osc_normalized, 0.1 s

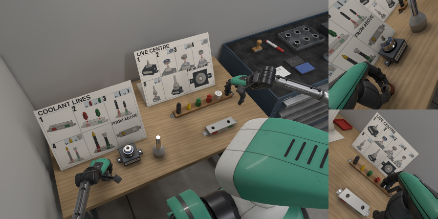R 450 -242 1095, -1 0 -100, 100 10 -1, 58, tips 14 10 124, 24 83 125, 6 83 125, -10 40 66, -21 39 59. L 437 373 893, 0 1 -100, -87 49 0, 16, tips 15 -31 124, 23 -61 125, 6 -62 125, -10 -41 63, -21 -40 57. Base. Camera -101 337 1932, 57 -25 -78, -42 -91 -1

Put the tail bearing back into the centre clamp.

[0.000, 0.000, 0.000, 0.000, 0.000, 0.000, -0.20, 0.000, 0.000, 0.000, 0.000, 0.000, 0.000, 0.000, 0.000, 0.000, 0.000, 0.000, 0.000, 0.000, 0.000, 0.000, 0.000, 0.001, 0.091, 0.000, 0.000, 0.000, 0.98, 0.000, 0.000, 0.000, 0.000, 0.000, 0.000, 0.000, -0.001, -0.006, 0.000, 0.000, 0.000, 0.000, 0.000, 0.000, 0.000, 0.000, 0.000]
